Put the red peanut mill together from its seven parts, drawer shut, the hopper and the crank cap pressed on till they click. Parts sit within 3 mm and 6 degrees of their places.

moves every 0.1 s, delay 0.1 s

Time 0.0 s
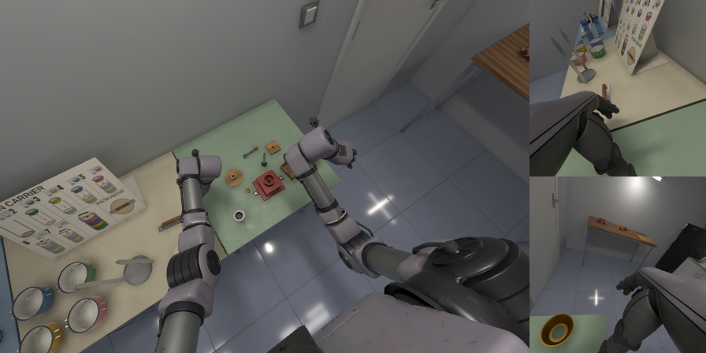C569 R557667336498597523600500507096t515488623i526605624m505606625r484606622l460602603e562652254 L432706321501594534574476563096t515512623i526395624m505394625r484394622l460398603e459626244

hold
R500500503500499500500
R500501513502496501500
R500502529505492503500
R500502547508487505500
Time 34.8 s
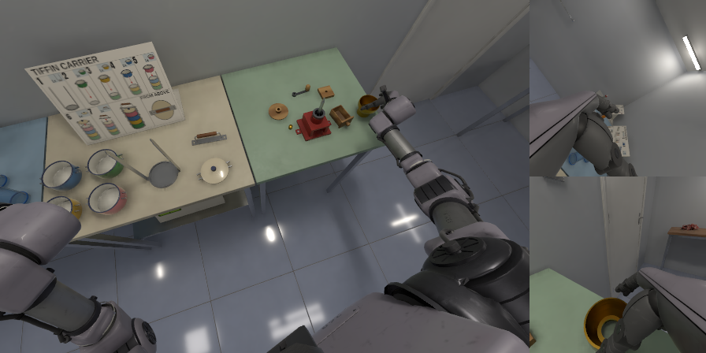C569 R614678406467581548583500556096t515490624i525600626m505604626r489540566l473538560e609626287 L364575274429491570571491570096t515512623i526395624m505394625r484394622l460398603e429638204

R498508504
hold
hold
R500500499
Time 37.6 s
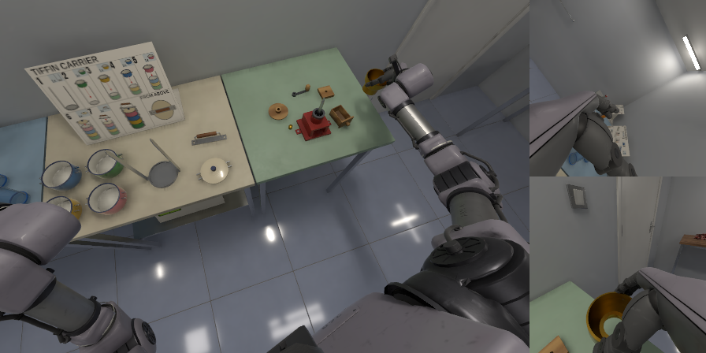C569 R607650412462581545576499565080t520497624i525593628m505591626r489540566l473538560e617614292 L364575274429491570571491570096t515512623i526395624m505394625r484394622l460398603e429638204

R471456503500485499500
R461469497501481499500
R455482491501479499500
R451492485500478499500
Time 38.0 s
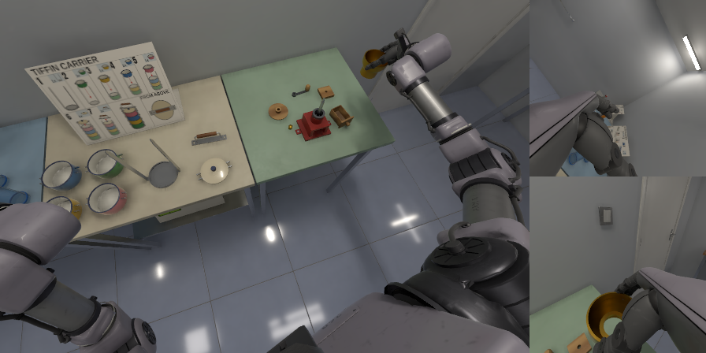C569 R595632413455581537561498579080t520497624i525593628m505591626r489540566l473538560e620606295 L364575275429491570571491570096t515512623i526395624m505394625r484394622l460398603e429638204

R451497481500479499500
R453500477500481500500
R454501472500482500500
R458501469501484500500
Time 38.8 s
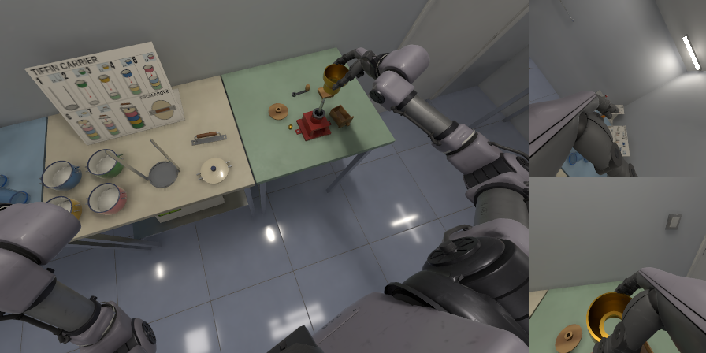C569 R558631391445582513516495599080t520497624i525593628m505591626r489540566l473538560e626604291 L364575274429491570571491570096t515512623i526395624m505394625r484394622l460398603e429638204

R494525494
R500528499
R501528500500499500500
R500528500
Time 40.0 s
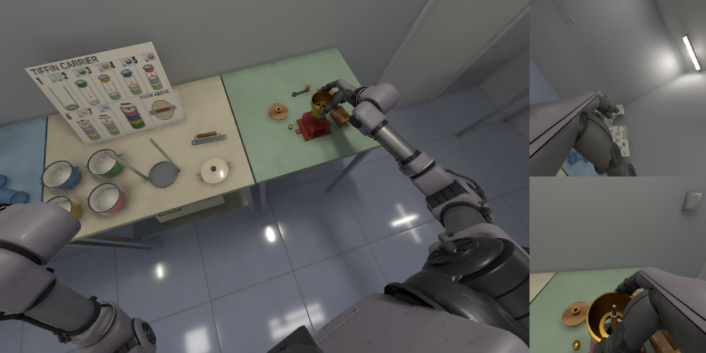C569 R554655387444582510510495599080t520497624i525593628m505591626r489540566l473538560e616623283 L364575274429491570571491570096t515512623i526395624m505394625r484394622l460398603e429638204

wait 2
R500501500
R501503499499500499500
R501505499
R500505500
R500506500
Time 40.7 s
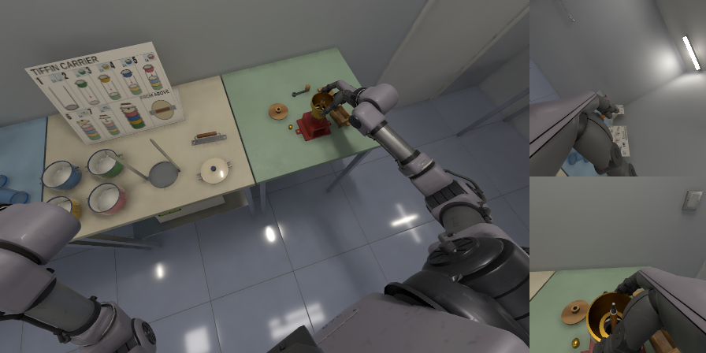C569 R554656386445583509510496599080t520497624i525593628m505591626r489540566l473538560e615623283 L364575274429491570571491570096t515512623i526395624m505394625r484394622l460398603e429638204

R500506500
R500506500
R500505500
R500505500
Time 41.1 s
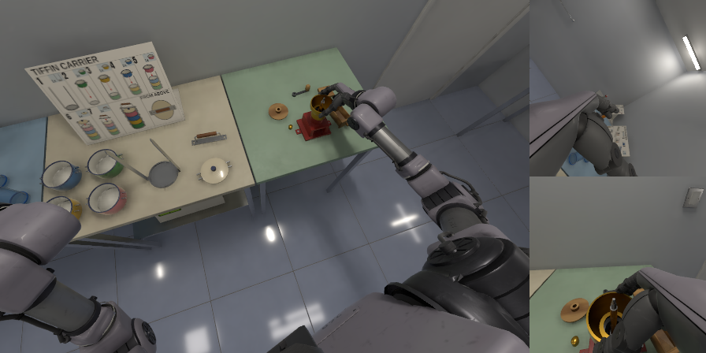C569 R554659386445583509510496599080t520497624i525593628m505591626r489540566l473538560e614625283 L364575274429491570571491570096t515512623i526395624m505394625r484394622l460398603e429638204

R500506500
R500506500
R500505500
R501506500
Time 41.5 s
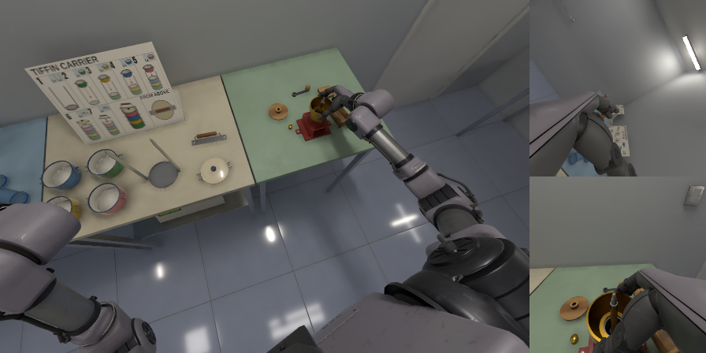C569 R554661386445583509510496599080t520497624i525593628m505591626r489540566l473538560e613626282 L364575274429491570571491570096t515512623i526395624m505394625r484394622l460398603e429638204

R501508500
R500510500
R500512499499501499500
R500513498
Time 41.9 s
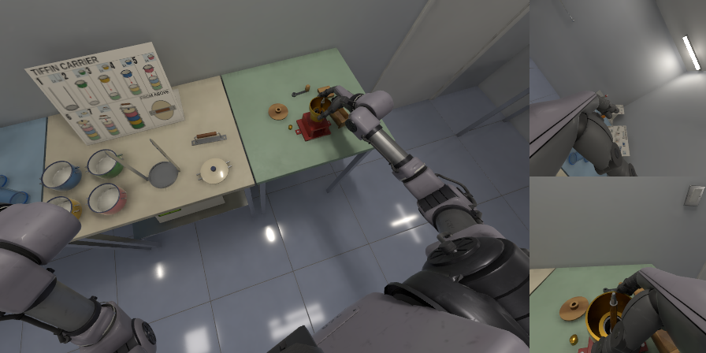C569 R554662387444583510510495599080t522497624i525593628m505591626r489540566l473538560e612627282 L364575275429491570571491570096t515512623i526395624m505394625r484394622l460398603e429638204

R500514498
Rt494506501
R499500499500500500500t494508501
R499500499499501500500t494511501
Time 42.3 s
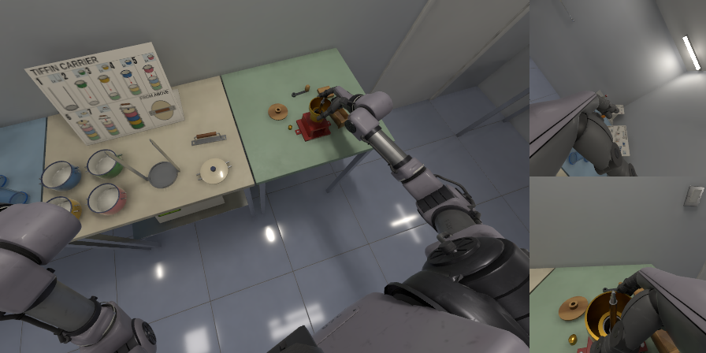C569 R554662387445583510510494599080t523496624i525592628m505590626r489540565l473538560e612627281 L364576275429491570571491570096t515512623i526395624m505394625r484394622l460398603e429638204

Rt496517502
Rt498524502
Rt499530501
hold
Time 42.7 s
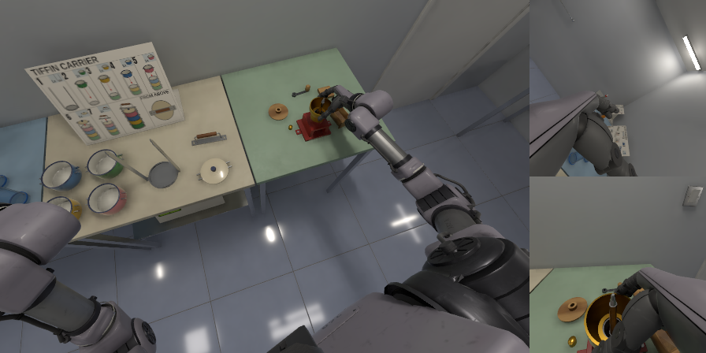C569 R554662387445583510511495599081t520492623i524588628m505587626r489540566l473538560e612627282 L364575275429491570571491570096t515512623i526395624m505394625r484394622l460398603e429638204

Rt497506501i499487501m500487499
R500502498t499501500i500495500m500495499
Rt500499500i500499500m500499500
Ri500501500m500501500
Rt500499500
Rt500499500m500501500
Rt500497500i500500501m500502500
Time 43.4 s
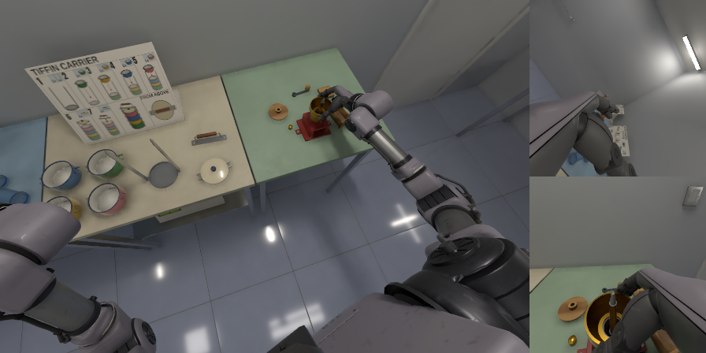C569 R554662387445583510511495599086t520490623i525593628m505590626r489540566l473538560e612627282 L364575275429491570571491570096t515512623i526395624m505394625r484394622l460398603e429638204

R499502499499500500500t499496499i500505499m500508499
Rt497499500i501509498m500512499
R500501499t496502501i501511497m500511499
Ri501512496
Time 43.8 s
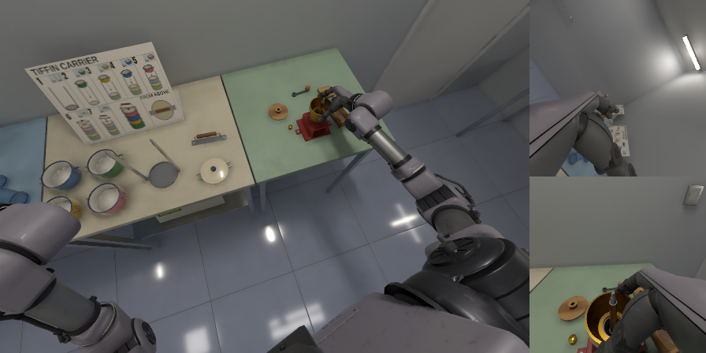C569 R554662387445583510511496599096t518487623i525598627m505600626r489540566l473538560e612627282 L364575275429491570571491570096t515512623i526395624m505394625r484394622l460398603e429638204

Rt498503501i501506498m500502500
R500498500t498503501i500502500r500499501
R505487499
R510475498
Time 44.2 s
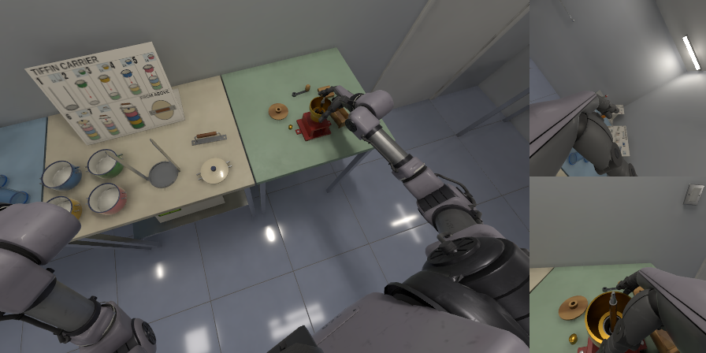C569 R554661386445583509511496599096t515490624i526605624m505604625r489540566l473538560e612627282 L364575274429491570571491570096t515512623i526395624m505394625r484394622l460398603e429638204

R514469498i500499500
R512473499i500498501
R506482499i500498501r500501499
R503491499
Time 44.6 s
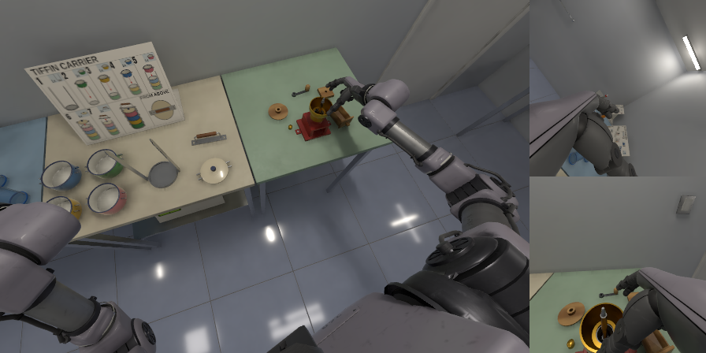C569 R559650386445583510511496599096t515491624i526605625m505604625r489539567l473538560e623615284 L364575274429491570571491570096t515512623i526395624m505394625r484394622l460398603e428638204

hold
hold
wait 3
Rm500498500
Rt500499500m500483498
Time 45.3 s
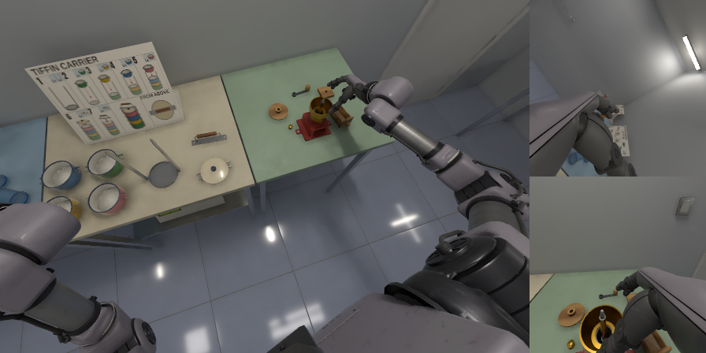C569 R560649386445583509511496599096t515491624i526603625m505604625r489540566l473538560e625612284 L364575274429491570571491570096t515512623i526395624m505394625r484394622l460398603e429638204

Rt500498500i500501500m500457486
Rt500497499m500446462
Rm500461456
Ri500501500m500482468
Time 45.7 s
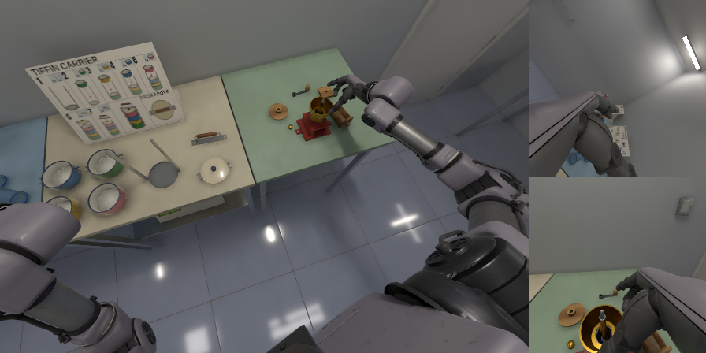C569 R560649386445583509511496599074t515489623i526603625m505552601r489540566l473538560e625612284 L364575274429491570571491570096t515512623i526395624m505394625r484394622l460398603e429638204

hold
Rm500498493
hold
hold
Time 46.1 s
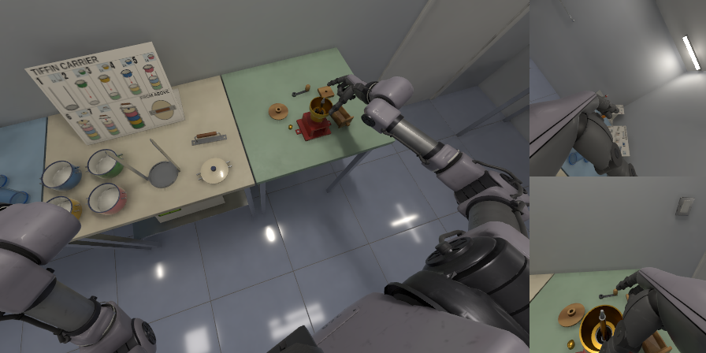C569 R560649386445583509511496599071t515488623i526605625m505543577r489540566l473538560e625612284 L364575274429491570571491570096t515512623i526395624m505394625r484394622l460398603e429638204

R489489503499506501500t500508501i499495501
R477477506499513503500t500511501i499491501
R466470510499520505500t500513501i499489501
R461471511498523505500t500511500i499489500
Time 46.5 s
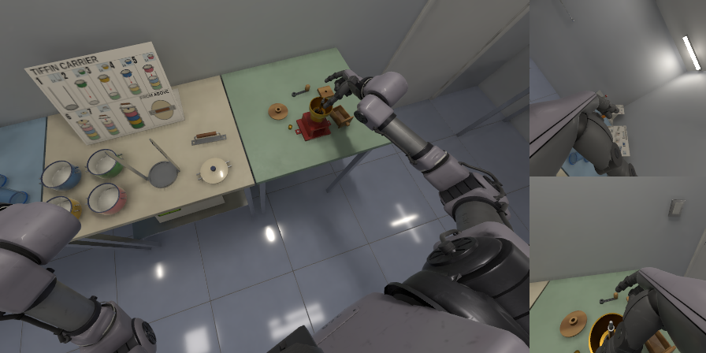C569 R554643387444582515523497597059t515496624i525597626m505543575r489540566l473538560e620617285 L364575275429491570571491570096t515512623i526395624m505394625r484394622l460398603e429638204

R457476512498526506500t500511500i499490500
R455484512499526506500t500511500i499489500
R455497511499526506500t500512500i499490500
R456509511499525506500t500512500i499489500
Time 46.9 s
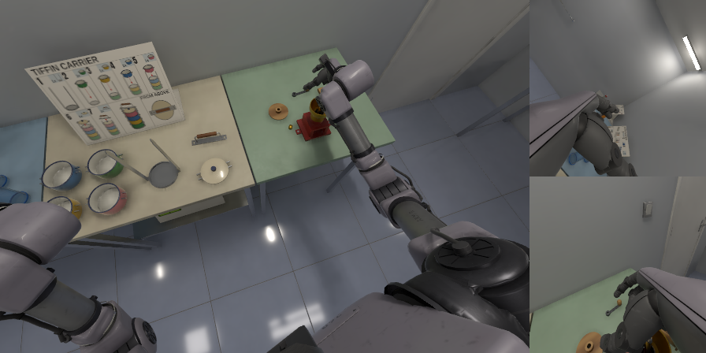C569 R537634393446577533555503583039t515510624i524584626m505543575r489540566l473538560e586635290 L364575274429491570571491570096t515512623i526395624m505394625r484394622l460398603e429638204

R458525510500524506500t501500500i500497500
R463537509500521505500t501509499i499490498m500500498r500500499l500500499
R468547507501518504500t500497500i500498500m500500499r500500501l500500499
R474550506501515503500t500501500i500496500l500500501
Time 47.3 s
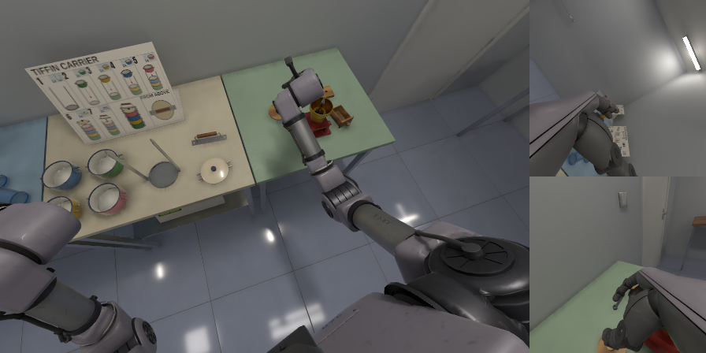C569 R521645397453573548578510562025t516518624i523574625m505543574r489540565l473538559e554639288 L364575274429491570571491570096t515512623i526395624m505394625r484394622l460398603e429638204

R479554505501513503500t499501501m500500501r500500501l500500501
R484554504501512503500t501515498i499486497m500500499r500500498l500500499
R500550498501509502500t500501500i500499500m500500501r500499500l500500499
R515545493t500502500i500499500
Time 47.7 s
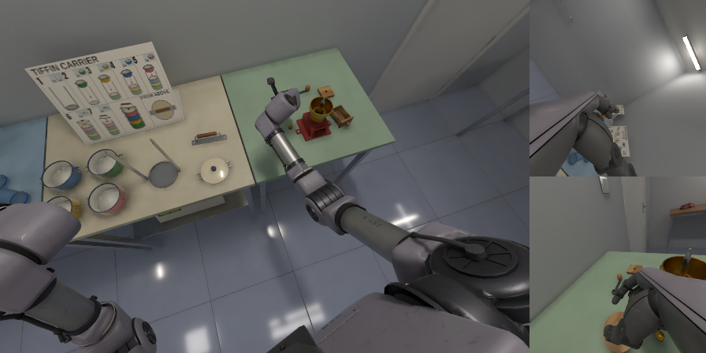C569 R513667400459571557588513546015t515524624i522566624m505543573r489540565l473538559e542638285 L364575274429491570571491570096t515512623i526395624m505394625r484394622l460398603e429638204

R519537495500502500500t500495501i501507502m500500501r500500501l500500501
R511527501
R502515504t500498500i500503500
R501507502
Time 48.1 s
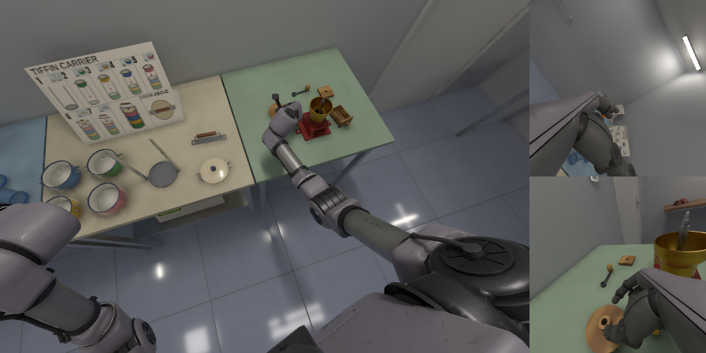C569 R519681399461571559589513544021t515521625i523572626m505543574r489540566l473538560e545640284 L364575275429491570571491570096t515512623i526395624m505394625r484394622l460398603e429638204

R501503500
hold
R500500500
hold
hold
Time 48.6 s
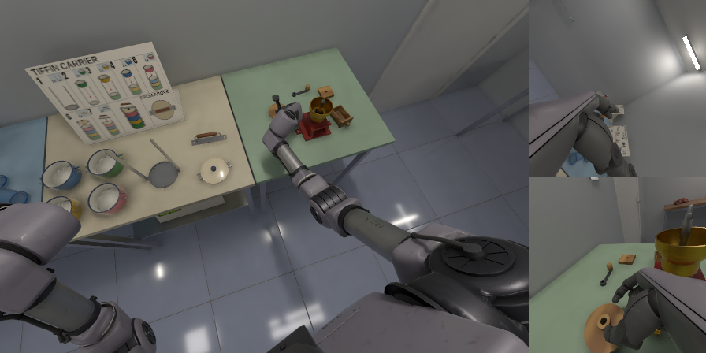C569 R519682399461571559589513544023t515520624i523573625m505543574r489540566l473538560e545639284 L364575275429491570571491570096t515512623i526395624m505394625r484394622l460398603e429638204

hold
hold
R496510506
R493520512
R491522514
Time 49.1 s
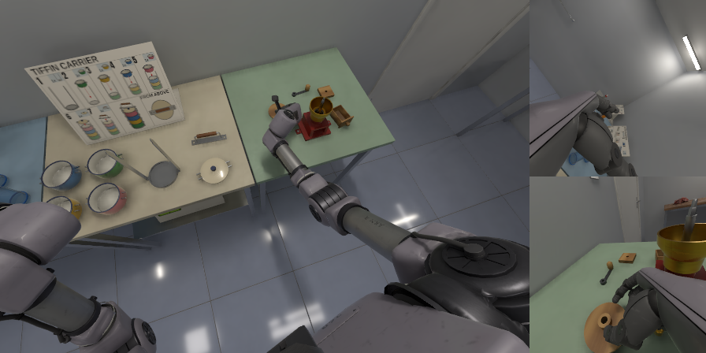C569 R518685400461571559589513544023t515520624i523573625m505543574r489540566l473538560e545639285 L364575274429491570571491570096t515512623i526395624m505394625r484394622l460398603e429638204

R493518511
R496510506
hold
hold
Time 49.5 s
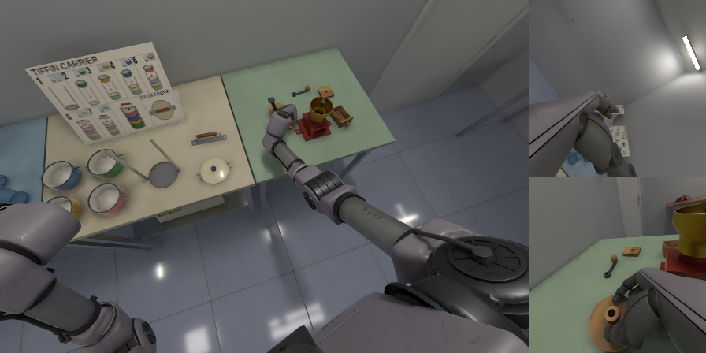C569 R516691404461571559589513544023t515520624i523573625m505543574r489540566l473538560e540633292 L364575275429491570571491570096t515512623i526395624m505394625r484394622l460398603e429638204

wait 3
R500501499
R500501498
hold
R500501499
Ri500499501
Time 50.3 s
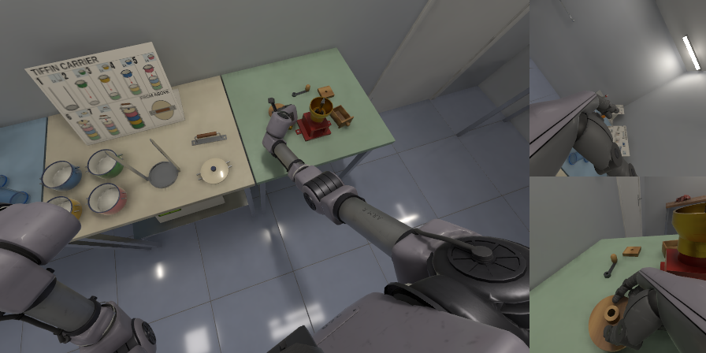C569 R516691404461571559589513544023t515520624i523573625m505543574r489540566l473538560e540633292 L364575274429491570571491570096t515512623i526395624m505394625r484394622l460398603e429638204

Rt501508500i500501500
Rt501507500i500497500
Rt501507500i500494499
Rt501506500
Rt501509500
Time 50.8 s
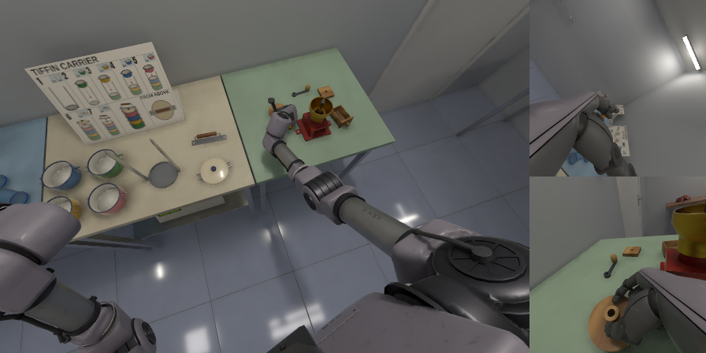C569 R516691404461571559589513544016t516526624i523571626m505543574r489540566l473538560e540633292 L364575275429491570571491570096t515512623i526395624m505394625r484394622l460398603e429638204

Rt501508499
Rt500505500
hold
hold
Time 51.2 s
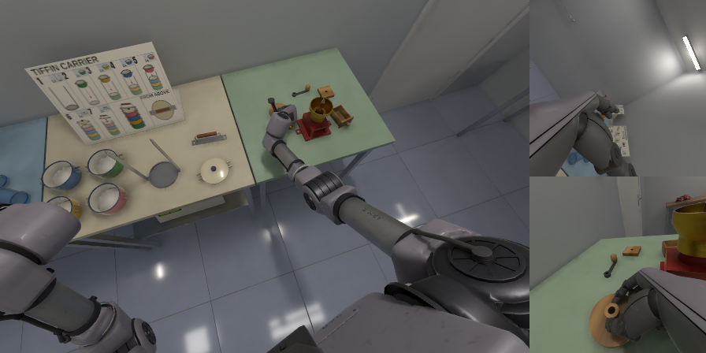C569 R516691404461571559589513544010t517531625i522568625m505543574r489540566l473538560e540633292 L364575275429491570571491570096t515512623i526395624m505394625r484394622l460398603e429638204

Ri500498499
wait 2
R501485501
R503467502500499500500
R506453506500498500500
R510447509500497500500i500496499
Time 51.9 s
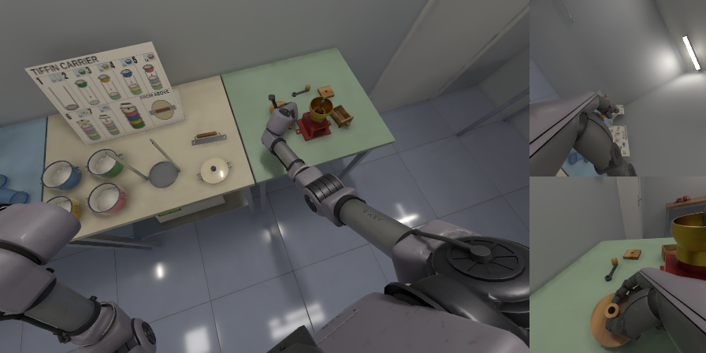C569 R516685404460571559589513544010t516531625i522568625m505543574r489540566l473538560e542634290 L364575274429491570571491570096t515512623i526395624m505394625r484394622l460398603e429638204

R512445512500496500500
R513445513500495500500i500495499
R514446513500495500500
R515445512500495500500
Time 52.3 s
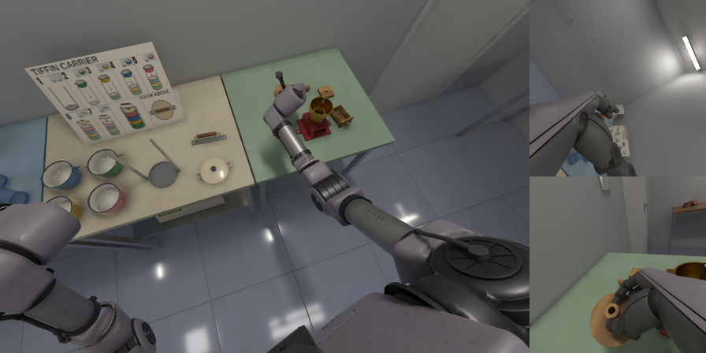C569 R521663408457571556586513549010t516531625i522567624m505543574r489540566l473538560e546635292 L364575274429491570571491570096t515512623i526395624m505394625r484394622l460398603e429638204

R522451508500493500500
R531458501500489500500
R543472490500485500500
R548488479500483500500
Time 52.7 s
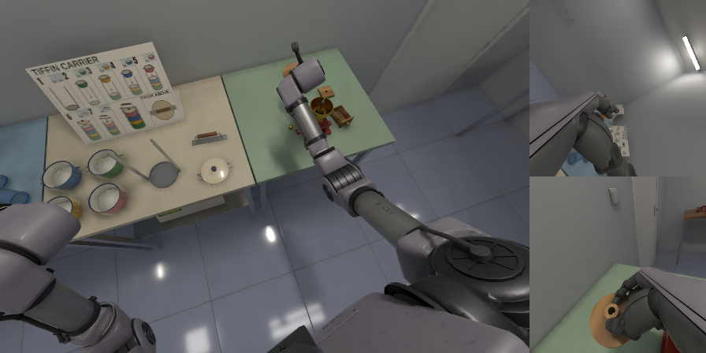C569 R530642411451571551580513558010t516530625i522567624m505543574r489540566l473538560e556632298 L364575275429491570571491570096t515512623i526395624m505394625r484394622l460398603e429638204

R546497468500483500500
R539499461500484500500
R532500455500486500500
R525502455500489500500
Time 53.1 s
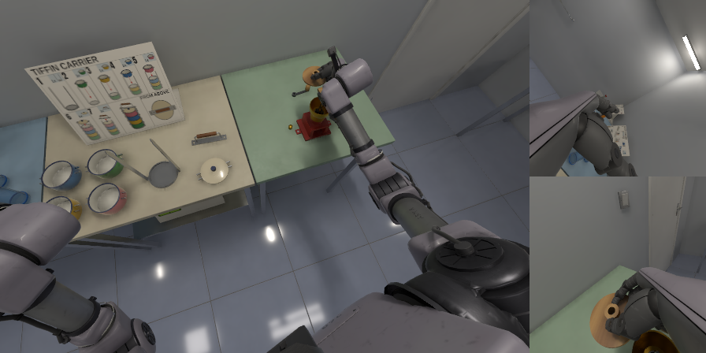C569 R547638399441571539565512575010t516530625i522567624m505543574r489540566l473538560e590633291 L364575274430491570571491570096t515512623i526395624m505394625r484394622l460398603e428638204

R515509467499493501500
R508514480499495501500
R503512491
R502506496
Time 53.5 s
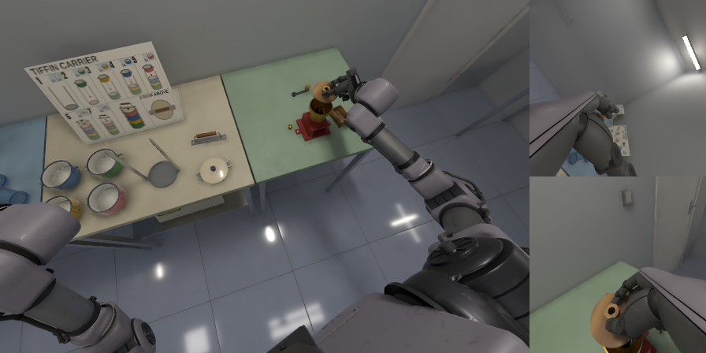C569 R554641385437571532556512582010t516530625i522567624m505543574r489540566l473538560e616623282 L364575274429491570571491570096t515512623i526395624m505394625r484394622l460398603e428638204

R501502499
hold
hold
hold
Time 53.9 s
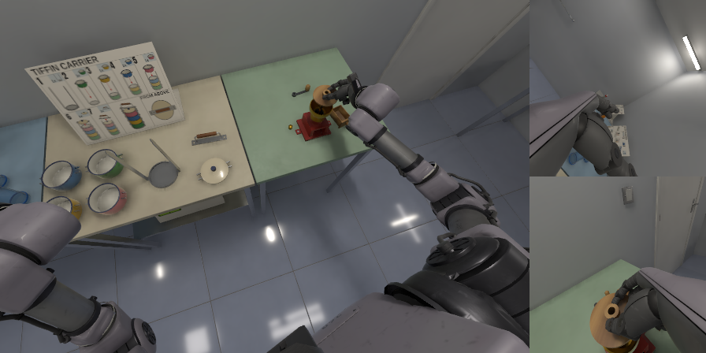C569 R555643384437571531555513582010t516530625i522567624m505543574r489540566l473538560e618622281 L364575275429491570571491570096t515512623i526395624m505394625r484394622l460398603e429638204

hold
R500502501498500503500
R500504502497500505500
R501508501498500504500
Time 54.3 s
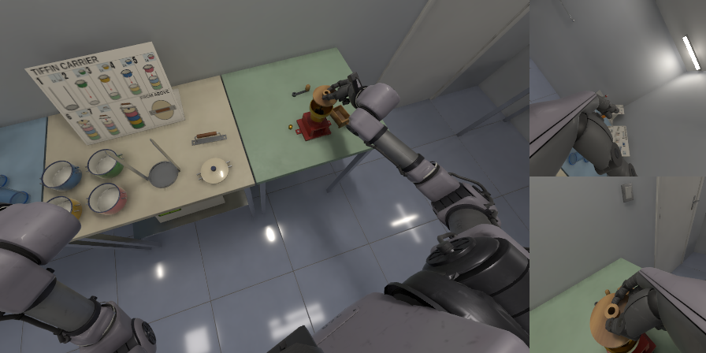C569 R555644384435570530555516582010t516530625i522567624m505543574r489540566l473538560e618622281 L364575274429491570571491570096t515512623i526395624m505394625r484394622l460398603e429638204

R500512500499500502500
R500515499
R499514500
R500515501
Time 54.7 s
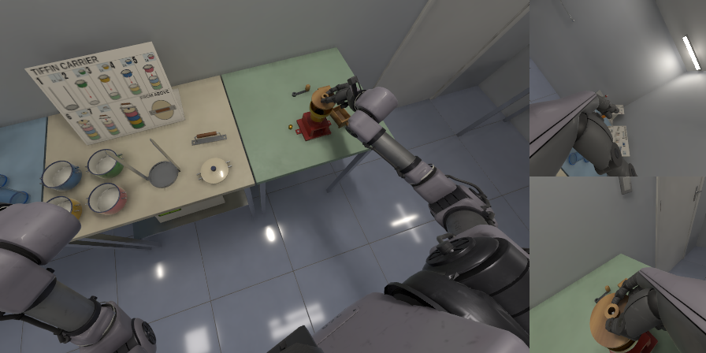C569 R555648384433568529554518582010t516530625i522567624m505543574r489540566l473538560e617624280 L364575274429491570571491570096t515512623i526395624m505394625r484394622l460398603e429638204

R500516501
R500516500
R500514499
R500508499
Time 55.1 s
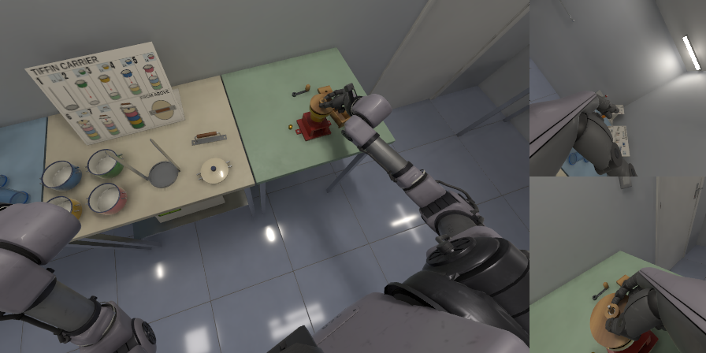C569 R555655384433568529554518582010t516530625i522567624m505543574r489540566l473538560e614628278 L364575274429491570571491570096t515512623i526395624m505394625r484394622l460398603e429638204

R500503500
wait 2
Rt501503499i500498499
Rt500501500i500499500
Rt500499500i500501500
hold
Rt500499500i500502500
Rt500499500
Rt500497500i500504501
Rt500493499i501510501
Rt499490499i501514501
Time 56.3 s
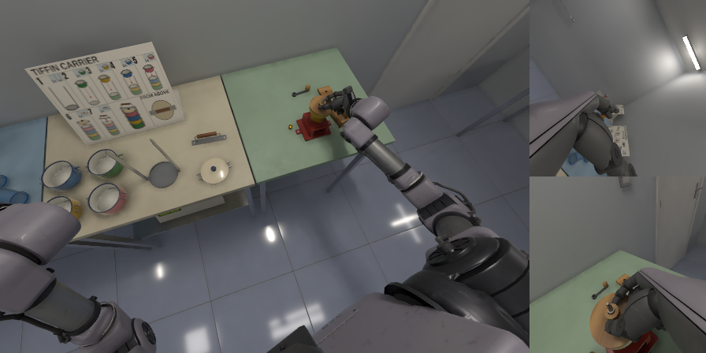C569 R555656384433568529554518582013t516527626i522567624m505543574r489540566l473538560e613629277 L364575275429491570571491570096t515512623i526395624m505394625r484394622l460398603e429638204

Rt499493499i501516501
Ri501514501
Ri501512501
R502501499i501510501
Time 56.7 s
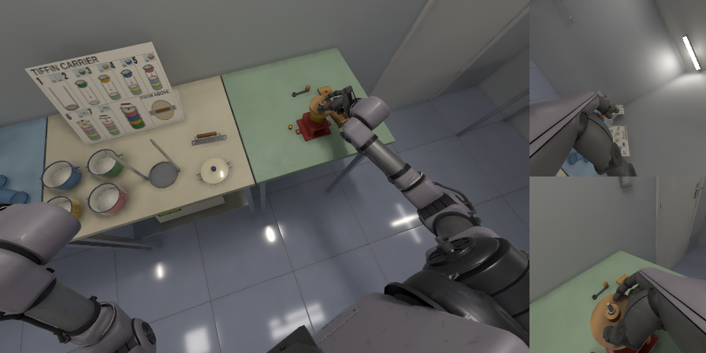C569 R555656384433568530554518582026t515519625i523577625m505543574r489540566l473538560e613629277 L364575275429491570571491570096t515512623i526395624m505394625r484394622l460398603e429638204

R508493497
R514484495t500501500
R516477494i500498500
R514479494i499492500
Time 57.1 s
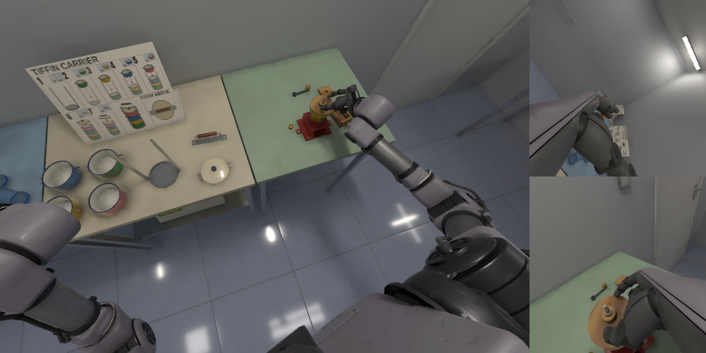C569 R558653383433568530555518582032t515519624i524587626m505543574r489540566l473538560e619624278 L364575274429491570571491570096t515512623i526395624m505394625r484394622l460398603e429638204

R508486496i499490500
R503493498i499492500
Ri500495500
Ri500496500
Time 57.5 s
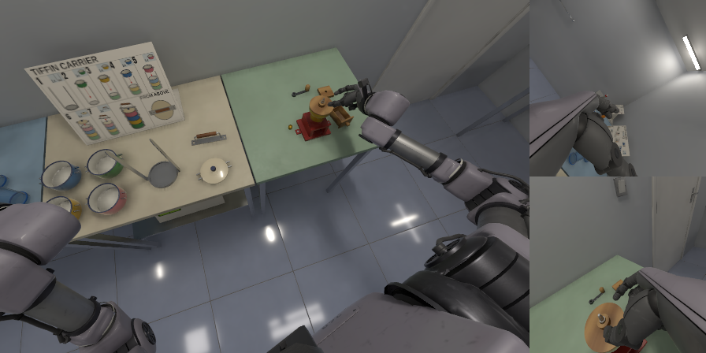C569 R561647382433568529555518582026t515519624i523578626m505543574r489540566l473538560e629610280 L364575274429491570571491570096t515512623i526395624m505394625r484394622l460398603e428638204

Ri500497500
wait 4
Rt500496501i500505501m500500504
Rt499487501i501515501m500505522
Rt500476500i502524500m500529543
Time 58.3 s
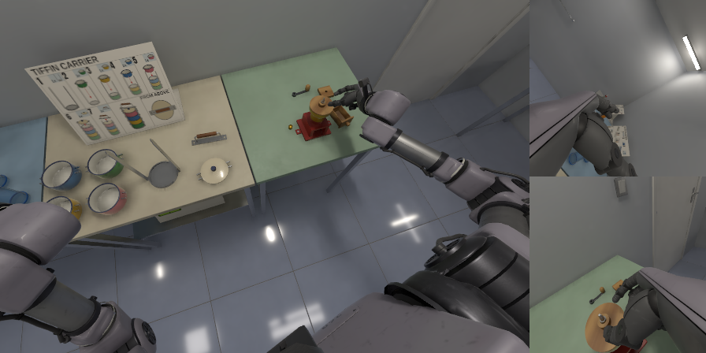C569 R561646381433568529554518582025t515519625i523575626m505543575r489540566l473538560e629609280 L364575274429491570571491570096t515512623i526395624m505394625r484394622l460398603e429638204

Rt500473498i502523498m500552544
Rt500480497m500552527
Ri501509498m500538508
Rm500518501
